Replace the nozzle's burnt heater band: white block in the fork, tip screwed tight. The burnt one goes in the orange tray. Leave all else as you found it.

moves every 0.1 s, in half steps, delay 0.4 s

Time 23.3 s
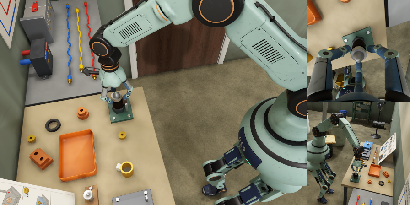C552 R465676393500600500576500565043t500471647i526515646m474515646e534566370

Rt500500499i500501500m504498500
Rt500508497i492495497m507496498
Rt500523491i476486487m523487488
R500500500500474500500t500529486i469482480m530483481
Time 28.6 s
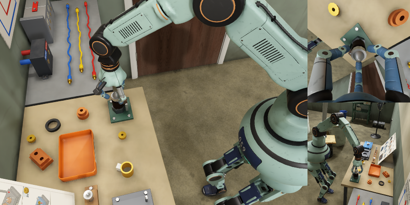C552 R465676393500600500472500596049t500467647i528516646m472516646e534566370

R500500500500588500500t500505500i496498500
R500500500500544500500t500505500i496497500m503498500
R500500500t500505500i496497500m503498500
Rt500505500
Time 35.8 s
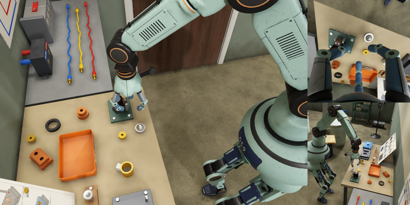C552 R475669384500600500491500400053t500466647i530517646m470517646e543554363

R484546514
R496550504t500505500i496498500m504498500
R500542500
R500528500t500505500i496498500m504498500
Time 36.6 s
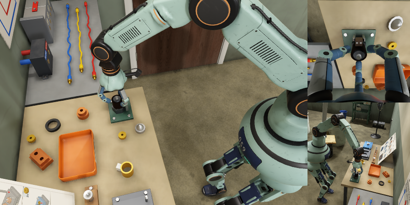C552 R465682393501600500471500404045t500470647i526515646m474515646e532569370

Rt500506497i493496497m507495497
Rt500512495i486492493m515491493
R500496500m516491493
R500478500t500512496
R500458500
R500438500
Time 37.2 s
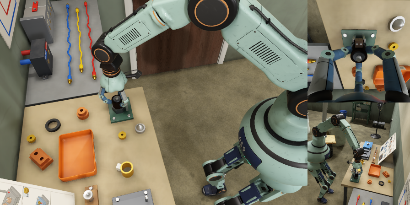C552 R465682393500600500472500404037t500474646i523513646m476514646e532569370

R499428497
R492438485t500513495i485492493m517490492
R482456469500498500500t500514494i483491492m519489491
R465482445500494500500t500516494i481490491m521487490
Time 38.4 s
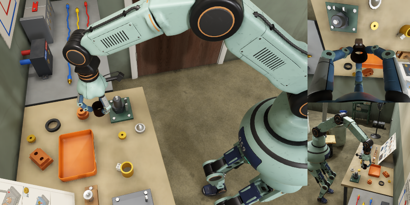C552 R447668364501600500484501401036t500476646i522513646m476514646e527573357

R475538456499494502500
R485538477
R493530492
R498514499
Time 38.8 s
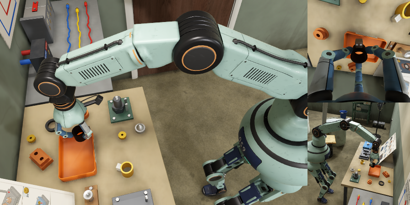C552 R437672347500600500493500400036t500476646i522513646m476514646e520587349

hold
hold
hold
R499520502
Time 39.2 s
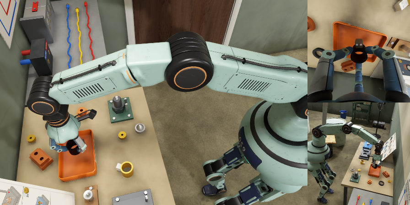C552 R434679343500600500495500400036t500476646i522513646m476514646e517593347

R499540502
R500548500
R500542500
R500532500
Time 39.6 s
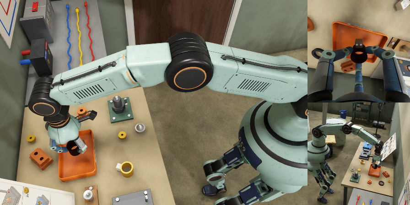C552 R434681343500600500495500400036t500476646i522513646m476514646e517593347

R500524500t500511496i485493494m516491493
R502514501500498500500t500504498i495498498m506497498
R500502500500496500500t500499500i501500500m499500500
R500500500t500497500i503501500m497501500
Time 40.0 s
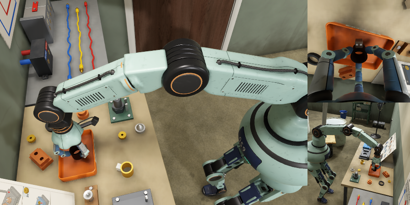C552 R434689343500600500495500400036t500476646i522513646m476514646e516598347

Rt500495500i504502500m496502500
Rt500491500i507504500m494503500
Ri505503500
Rt500496500m498501500
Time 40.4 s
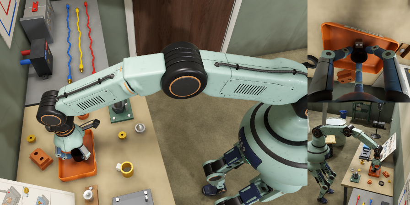C552 R434692343500600500497500400040t500474646i524514646m474515646e516599347

R500496500
R500480500
R500462500m501500500
R505446498
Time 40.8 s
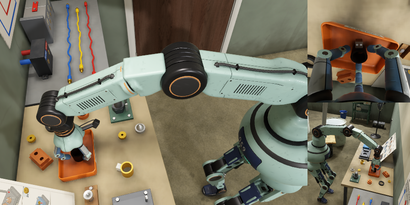C552 R434692343500600500497500400054t500465646i530517646m469518646e516599347

R511438496500498500500
R521442495500496500500
R534456490501494498500
R548470484501492498500
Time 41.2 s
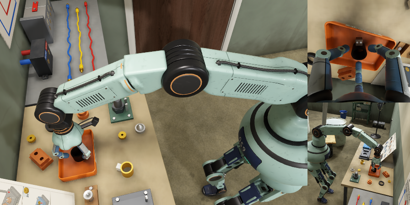C552 R434686343500600500497500400053t500466646i530517646m470517646e517594347

R563482480498490499500
R585490473498488499500
R598496468501486498500
R601500467501486498500
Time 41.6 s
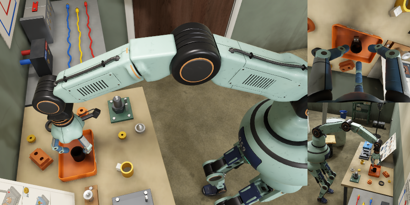C552 R441674341500600500501500400053t500466646i530517646m470517646e523581346

R596502469501486498500
R581508475501488498500
R563518480498490499500
R546532485498494499500
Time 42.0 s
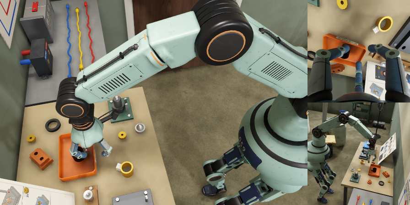C552 R461673334500600500511500401053t500466646i530517646m470517646e534564343

R532540489501496498500
R518538495
R505528498
R500514500
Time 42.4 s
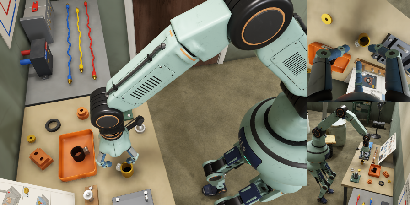C552 R476677329499600500518500402053t500466646i530517646m470517646e541557341

hold
hold
R496512498
R494526499
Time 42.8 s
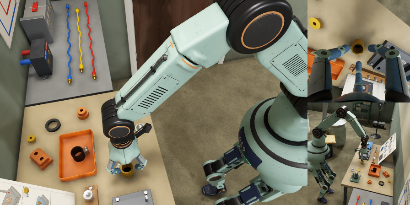C552 R478683329500600500519500402053t500466646i530517646m470517646e539559340

R494536499
R497534501t500504500i497498500m504498500
R500526500
R500518500t500504500i497498500m504498500
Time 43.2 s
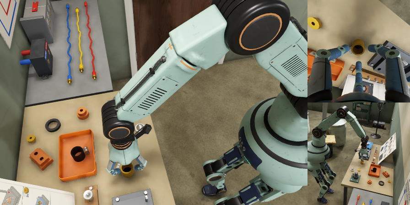C552 R478686329500600500519500402053t500466646i530517646m470517646e537561340

R500510500t500504500i497498500m504498500
R500504500t500504500i497498500m504498500
Rt500504500i497498500m504498500
Rt500504500i497498500m504497500
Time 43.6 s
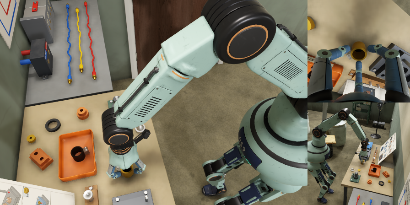C552 R477692329500600500519500402046t500469646i527516646m473516646e535565339

Rt500499500i499500500m499500500
Rt500505498i493496498m507495497
R500496500t500512495i486492494m515491493
R500480500t500517493i480488490m521488489
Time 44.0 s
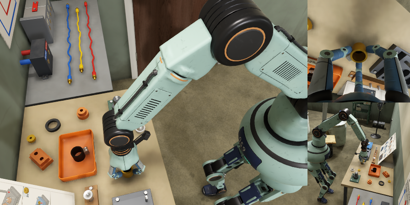C552 R477692329500600500519500402039t500473647i525514646m477514647e534565339

R500458500m520489490
R500434500500506500500
R499416502500518500500m519490491
R498418508500538500500
R498430517498554499500
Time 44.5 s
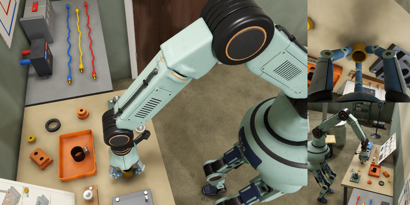C552 R477688329500600500519500402036t500474646i523513646m478513646e536562339

R495444529498562499500
R492454539500566500500
R490470553501570498500
R487482567501576498500
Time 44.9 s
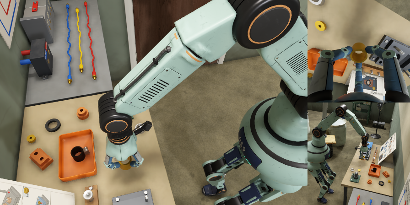C552 R477673330500600500499500400036t500474646i523513646m478513646e544554342

R484492581500588500500
R482496591500598500500
R482500596500604500500
R481500598501606498500
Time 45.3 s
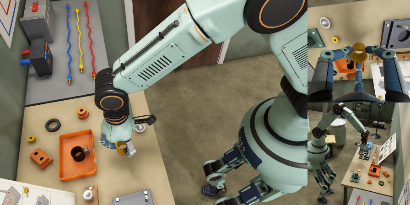C552 R475664342500600500443500418036t500474646i523513646m478513646e546552347

R481500598500608500500
R482500596502606501500
R483500598502604501500
R482502596500598500500
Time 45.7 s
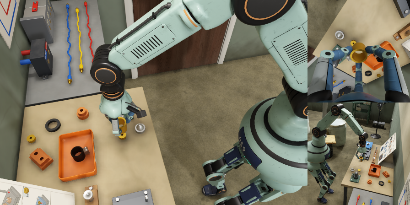C552 R472664360500600499404500472036t500474646i523513646m478513646e544554355

R484506583500574500500
R487512567503544499500
R493518541502522501500
R497520516
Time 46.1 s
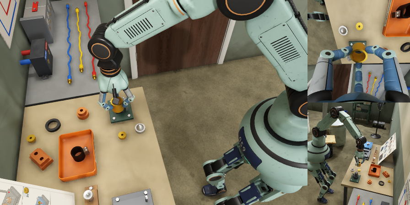C552 R467664383500600499417500556036t500474646i523513646m478513646e540558364

R500512504
hold
hold
hold
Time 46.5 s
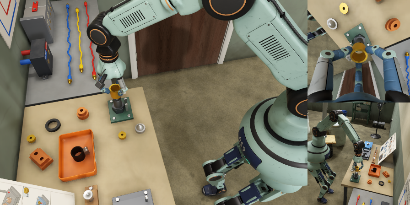C552 R465667393500600499432500573036t500474646i523513646m478513646e537562369

R500506500500498500500
R500514500501496498500
R500522500i482488491
R498528499500498500500
R500534500
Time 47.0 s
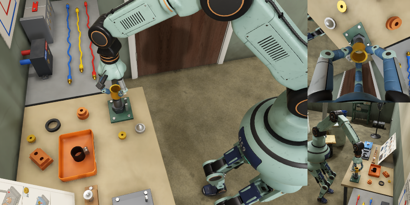C552 R465668393500600500431500572036t500474646i523513646m478513646e537562369

R500534500
R500534500
R500534500
R500528500
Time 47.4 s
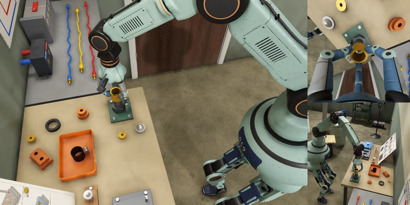C552 R465673393500600500430500571036t500474646i523513646m478513646e535565370

R500522500
R500512500
hold
hold
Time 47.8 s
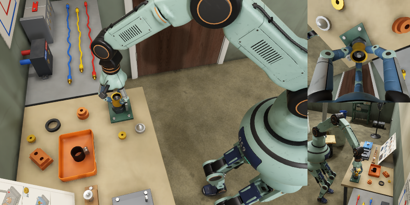C552 R465681393500600500430500571036t500474646i524513646m478513646e532568370

Rt500508497i490494496m510495496
R500500500t500501500i499500500m501500500
Rt500498500i502501500m498501500
R500496500t500496500i503502500m497502500
R500478500t500494500i505503500m494503500
R503458499500496500500t500493500i505503500m494503500
R507444495500480500500t500496501i503502501
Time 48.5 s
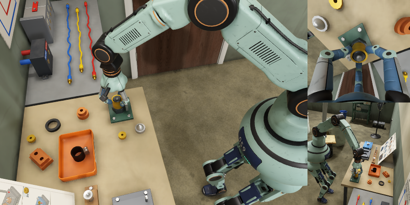C552 R465683393500600500430500571040t500472646i525514646m476514646e532569371

R513442487500458500500
R528462471500428500500
R542484456500404500500
R548496448500392500500
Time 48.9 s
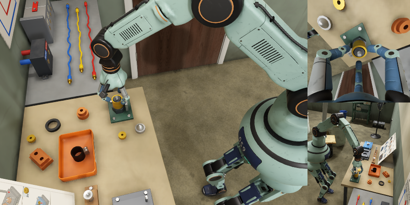C552 R466675393500600500425500566052t500466646i530517646m471517646e535564370

R551500447501388498500
R552504450501388498500
R548510452499392497500
R541524458499398497500
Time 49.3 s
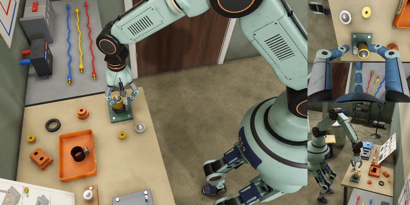C552 R474670384499600500400499506053t500466647i530517647m470517646e542556365

R532538467500406500500
R520550478500420500500
R510556489500436500500
R504548496500464500500
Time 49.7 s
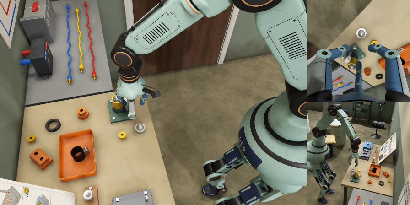C552 R484672374500600500427500431053t500466647i530517647m470517646e547551360

R503534499500488500500
R500516500500498500500
hold
hold
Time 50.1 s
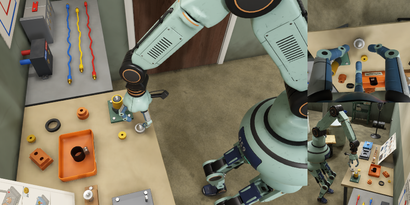C552 R487683371500600500466500406053t500466647i530517647m470517646e543554359

R501520498
R501538498
R498544499
R498540499t500506500i495497500m503498501
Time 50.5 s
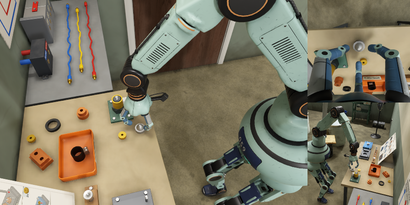C552 R487686371500600500467500405053t500466647i530517647m470517646e542556359

R501534498
R503524499t500506500i495497500m504498501
R500512500t500506500i495497500m505497500
Rt500506500i495497500m505497500
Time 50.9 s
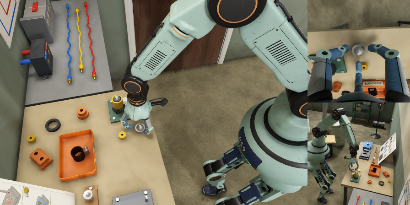C552 R487695370500600500467500406049t500469647i528516647m471517647e537560360

Rt500501500i495497500m505497500
Ri499499500m505497500
Rt500509497i490494496m510494496
Rt500524489i474485485m525486485
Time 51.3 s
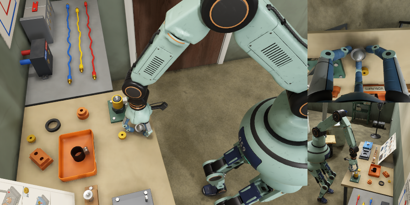C552 R487697370500600500467500406037t500475647i523513647m476514647e535562360

R502498501t500534481i461478470m538478471
R502482501t500535478i459477466m540477467
R500460500500496500500
R500434500500478500500
R499414502500458500500t500533480i461476467
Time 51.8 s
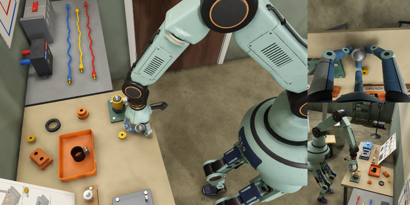C552 R487697370500600500467500406032t500477646i521512646m479512646e535562360

R496414504500444500500
R491426509500440500500
R482442518500442500500
R473456527500444500500
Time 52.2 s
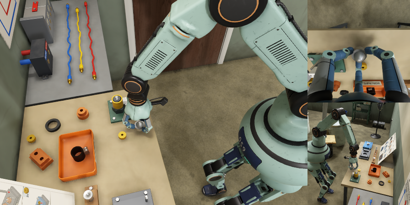C552 R487686371500600500478500402032t500478646i520513646m478512646e543555359

R462472537501444498500
R453486546501440498500
R444496559500428500500
R437498565500420500500
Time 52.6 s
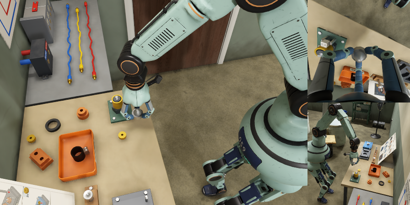C552 R484671374500600500527500404032t500478646i520513646m478512646e548550360

R442506558500434500500i461475467m541478467
R455512547499456502500
R473516527501476503500
R490518511
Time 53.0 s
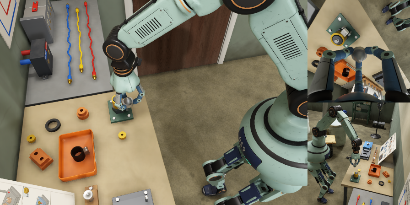C552 R472669387501600500572499431032t500478646i520513646m478512646e541557366

R499512502
hold
hold
R499502502
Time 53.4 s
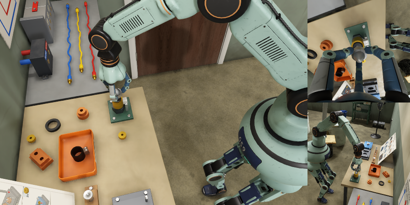C552 R465672393500600500585499448032t500478646i521513646m479513646e535564370

R496504503
R497508501
R500510500
R500510500
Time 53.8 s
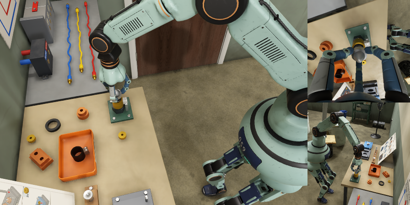C552 R465673393500600500585500447032t500478646i521513646m479513646e535564370

R500510500500508500500
R500506500500550500500
R502502501500594500500
R502502501500614500500
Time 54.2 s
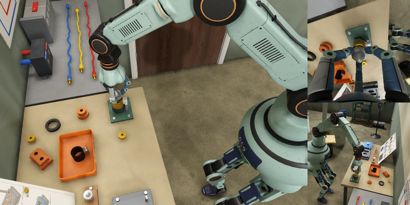C552 R465675394500600500585500447032t500478646i521513646m479513646e534565370

R500502500500618500500
R500502500500618500500i459477467m540477468
R500502500500618500500
R500502500500618500500
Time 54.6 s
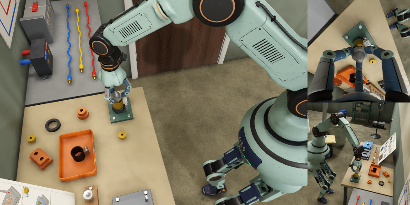C552 R465676394500600500542500409032t500478646i521512646m479514646e534566370

R498502499500618500500
R498502499500616500500
R498502499500616500500
R497502501500616500500
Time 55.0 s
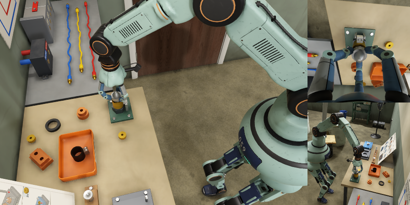C552 R465676394500600500456500410032t500478646i521512646m479514646e534566370

R497502501500618500500
R497502501500618500500
R497502501500616500500
R497502501500618500500
